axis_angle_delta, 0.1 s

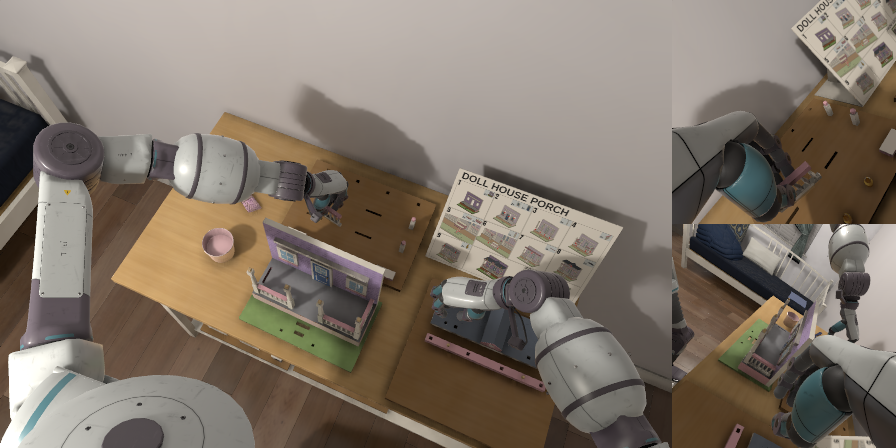R 514 -340 264, 0 0 -100, 12 99 0, 19, tips 21 39 153, 33 78 155, 9 77 154. L 722 35 178, -4 4 -100, -88 48 5, 5, tips 23 -43 152, 33 -71 153, 10 -67 154. Base. Camera 79 -209 1441, 42 15 -89, 32 -95 0

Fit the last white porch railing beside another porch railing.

right position: 0.0 -0.1 0.0; gripper: 1.9; thumb: 0.0 0.0 0.0; index: 0.0 0.0 0.0
left position: -1.8 5.1 1.5; rotation: -0.17 0.05 -0.98 9.1; gripper: 0.0; thumb: -0.1 -1.4 -0.5; index: -0.1 0.5 -0.2; middle: -0.1 1.0 -0.5
base: 0.0 0.0 0.0
